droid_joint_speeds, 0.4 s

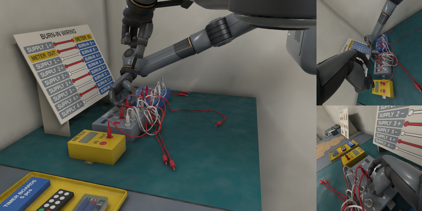R joints 55 31 -65 29 -48 69 148, 618 -95 76, -57 49 -65, 77 60 -22, 0, tips 17 35 108, 25 56 109, 6 45 63, -14 43 56. L joints 51 79 -46 136 77 -51 8, 502 98 293, 17 -1 -99, -48 87 -9, 7, tips 17 -30 108, 25 -63 109, 6 -44 75, -13 -40 66. Torso joints 702. Base. Camera 252 762 424, 26 -90 -35, -96 -28 0

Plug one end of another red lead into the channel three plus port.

[-0.01, 0.03, 0.00, 0.06, -0.01, -0.03, 0.04, 1.00, -0.003, -0.010, 0.005, 0.000, 0.010, 0.005, 0.000, 0.000, 0.000, 0.000, 0.000, 0.000, 0.01, -0.01, 0.00, 0.00, -0.01, -0.01, 0.01, 0.92, 0.000, 0.000, 0.000, 0.000, 0.000, 0.000, 0.000, 0.000, 0.000, 0.000, 0.000, 0.000, 0.000, 0.000, 0.000, 0.000]
